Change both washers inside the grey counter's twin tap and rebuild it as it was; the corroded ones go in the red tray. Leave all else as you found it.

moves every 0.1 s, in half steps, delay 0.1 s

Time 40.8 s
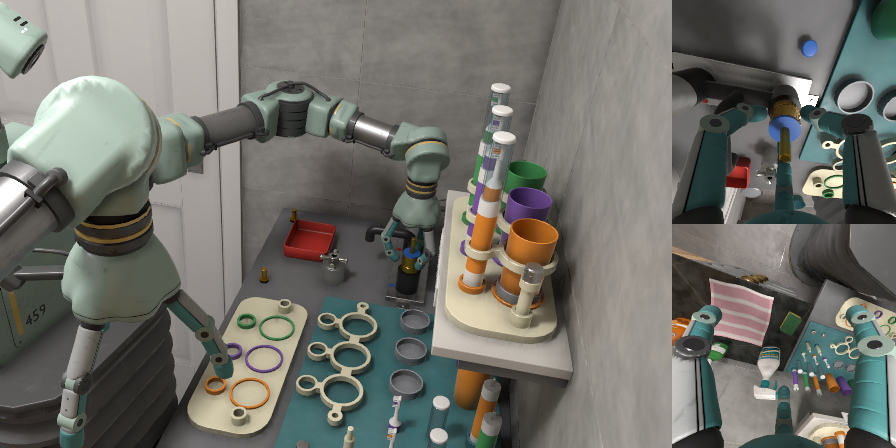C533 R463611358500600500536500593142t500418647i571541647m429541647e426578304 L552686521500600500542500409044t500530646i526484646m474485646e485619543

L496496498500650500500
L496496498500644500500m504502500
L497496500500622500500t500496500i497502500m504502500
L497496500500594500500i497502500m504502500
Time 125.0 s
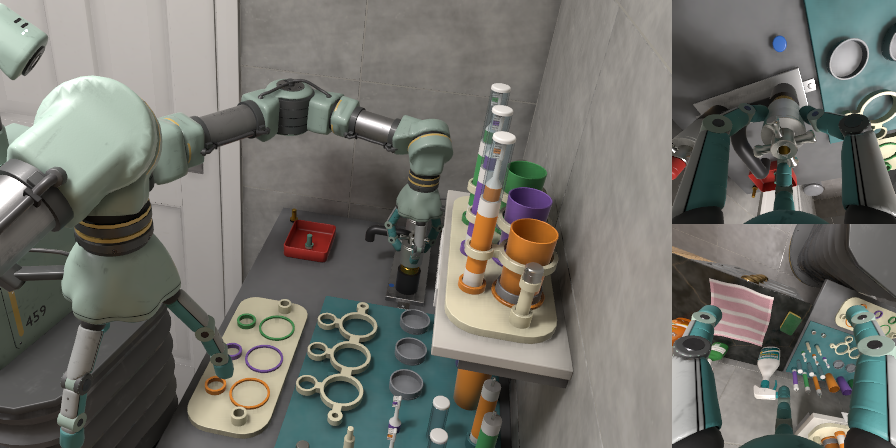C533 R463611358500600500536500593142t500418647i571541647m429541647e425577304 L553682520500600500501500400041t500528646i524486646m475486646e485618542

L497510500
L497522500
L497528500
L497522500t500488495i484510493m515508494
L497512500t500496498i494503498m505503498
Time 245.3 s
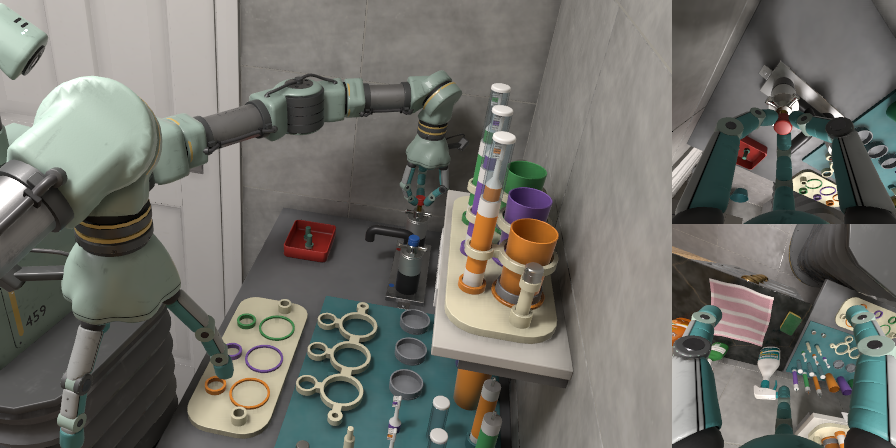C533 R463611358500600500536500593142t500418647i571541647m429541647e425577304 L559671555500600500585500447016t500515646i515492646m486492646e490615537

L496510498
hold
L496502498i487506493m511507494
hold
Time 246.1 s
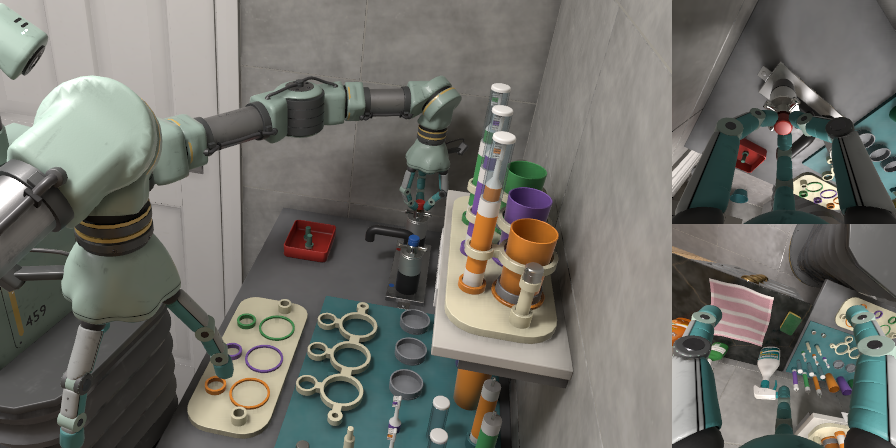C533 R463611358500600500536500593142t500418647i571541647m429541647e425577304 L559674555500600500585500448016t500515646i514492646m485492646e491616537

L496512498t500467476i461523462m540522463
L496512498
L495514496i462521463m540522462
L493514498i462521464
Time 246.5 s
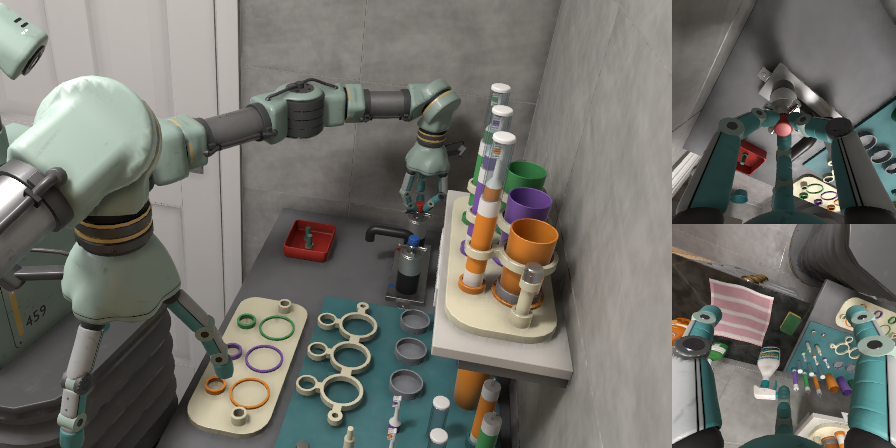C533 R463611358500600500536500593142t500418647i571541647m429541647e425577304 L559675555500600500585500447013t500513645i513493645m486492645e491617537

L494518499t500469478
L494522499
L496522498
hold
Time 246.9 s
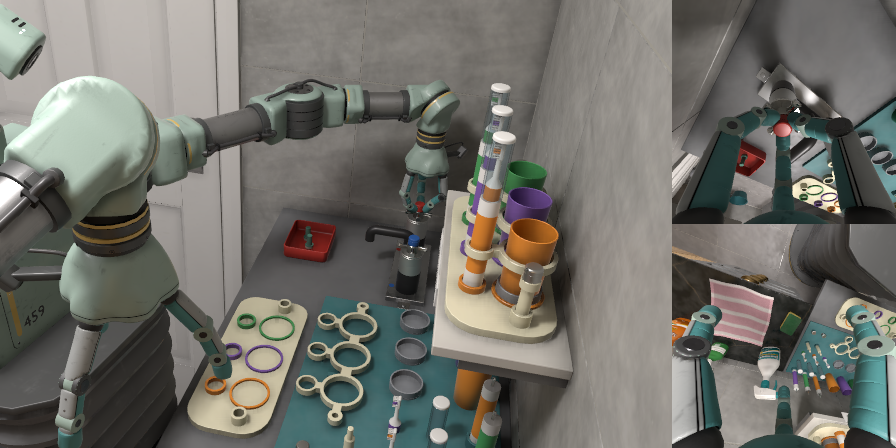C533 R463611358500600500536500593142t500418647i571541647m429541647e426577304 L559676555501600500585499448013t500513645i514494645m487491645e491618537

hold
hold
L496510501t500476484i467516475m530520475
L496500501t500491496i487506494m511508494
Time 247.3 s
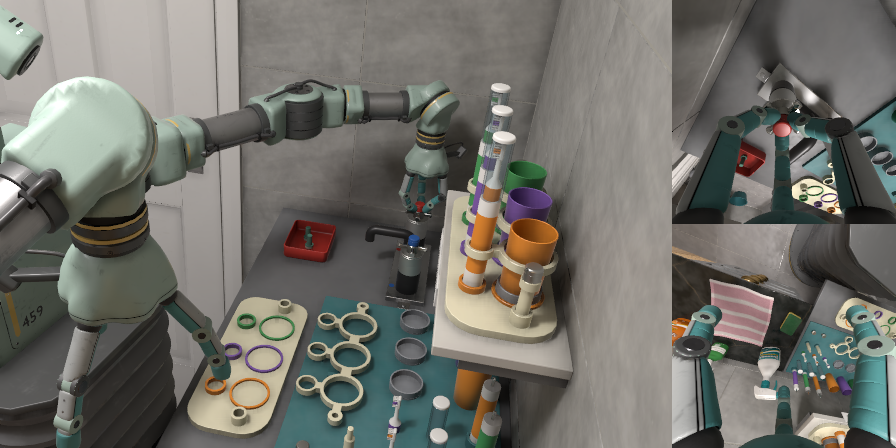C533 R463611357500600500536500593142t500418647i571541647m429541647e426577304 L559676554501600500585499448013t500513644i515495645m488490644e491618537

L496498501t500501500i499499500m499501500
Lt500502500i500498500m498500500
Lt500503500i501498500m497500500
L494496499t500500499i499500500m500501500
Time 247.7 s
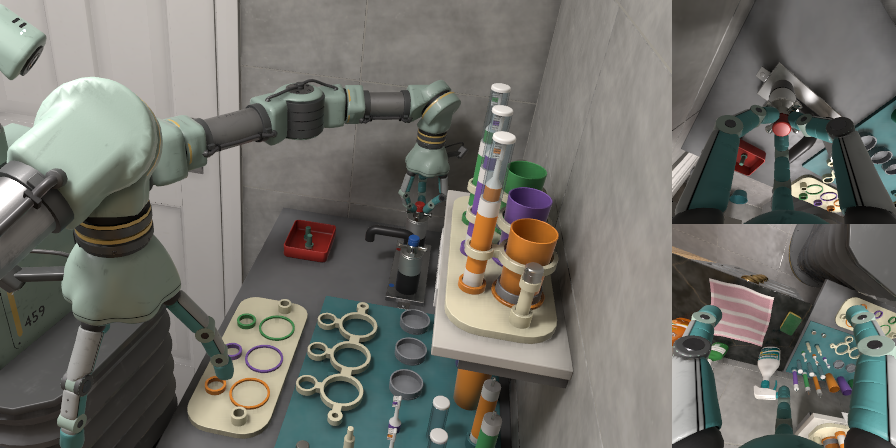C533 R464611358500600500536500593142t500418647i571541647m429541647e426577304 L559676554500600500585500448017t500514645i517495646m487489645e491617537

L493478498t500505500i503497500m496499500
L489454495t500517501i512490500m486494501
L472428486t500527502i521483500m476489501
L453412473t500528501i522484500m476488501
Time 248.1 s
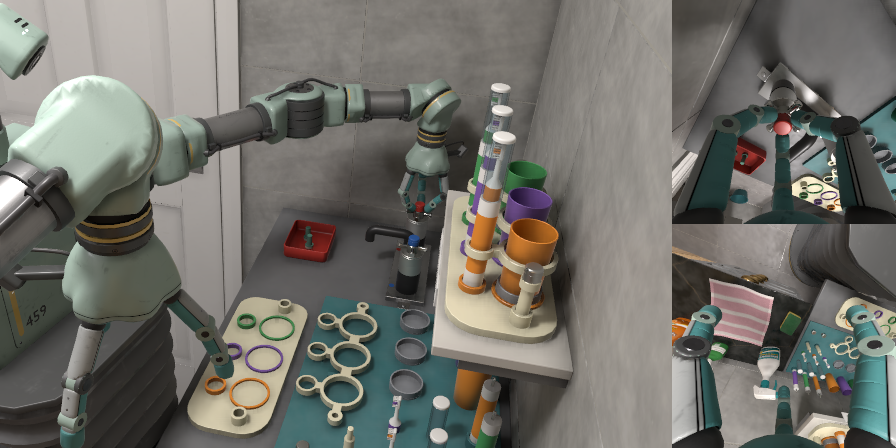C533 R464611358500600500536500593142t500418647i571541647m429541647e425577304 L559674555500600500585500447027t500521645i520492646m482488645e490617537

L427412457t500518501i516489501
L408422448t500508500m492496500
L395438441
L394450439i501500500
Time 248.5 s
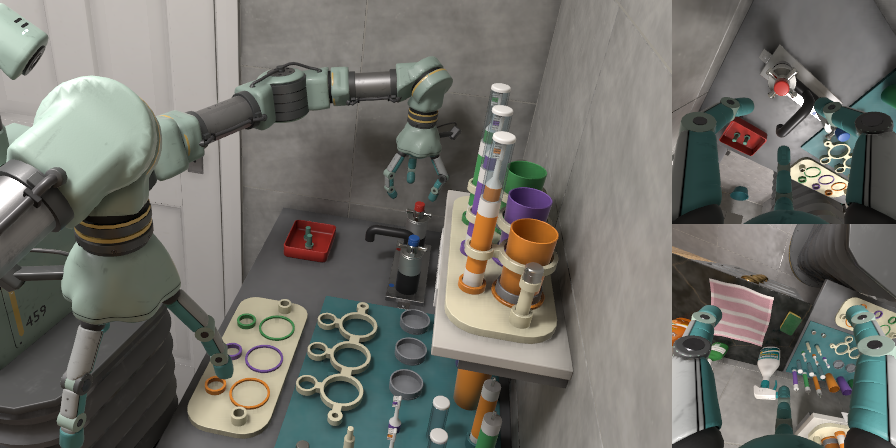C533 R463611358500600500536500593142t500418647i571541647m429541647e425577304 L551662550500600500585500447078t500547647i541476647m459476646e480613546

L405464445
L425474455
L452484471
hold
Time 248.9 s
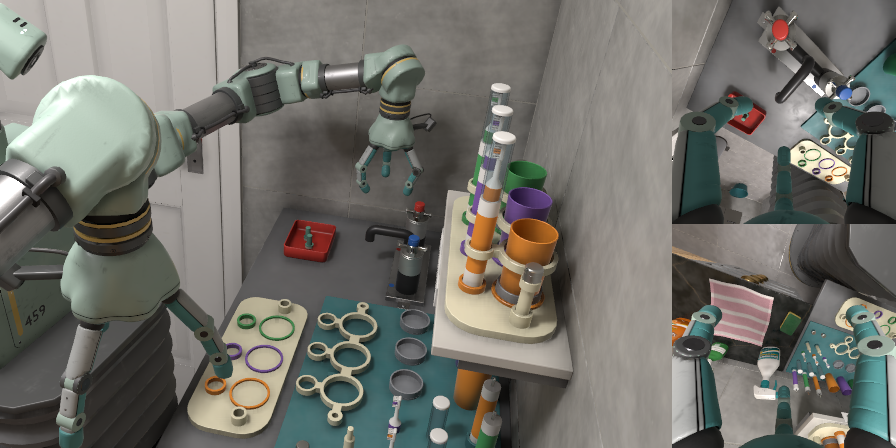C533 R463611358500600500536500593142t500418647i571541647m429541647e425577304 L536655541501600500585500447080t500548646i542476647m459476646e469615554

hold
L493496498
hold
hold
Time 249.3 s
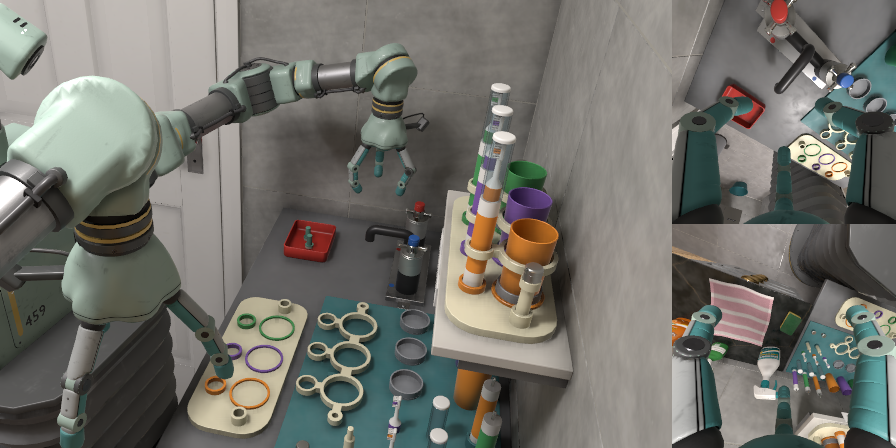C533 R464611358500600500536500593142t500418647i571541647m429541647e426577304 L534655539500600500585500448080t500548646i542476647m459476646e467615555

hold
hold
hold
hold
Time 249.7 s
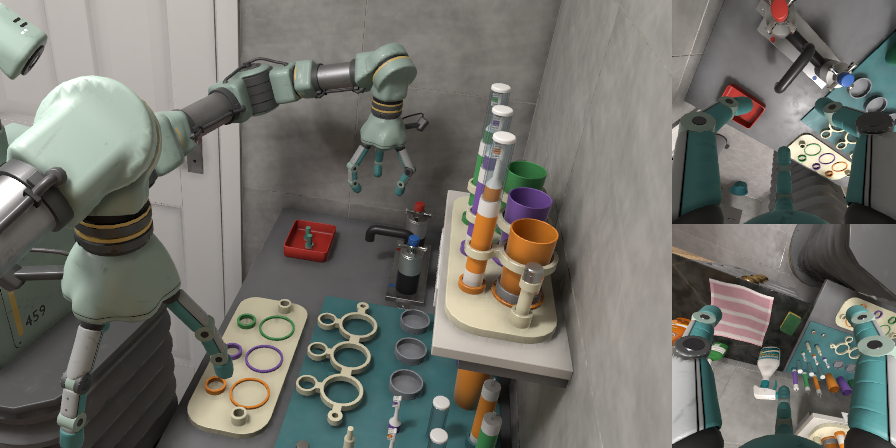C533 R463611358500600500536500593142t500418647i571541647m429541647e425577304 L533655539500600500585500447080t500548646i542476647m459476646e467615555

hold
hold
hold
hold
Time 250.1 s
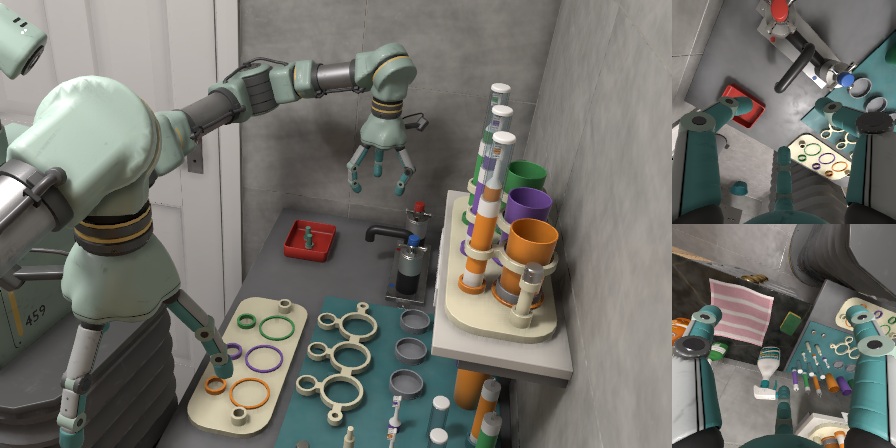C533 R463611358500600500536500593142t500418647i571541647m429541647e425577304 L533655539500600500585500448080t500548646i542476647m459476646e467615555

done
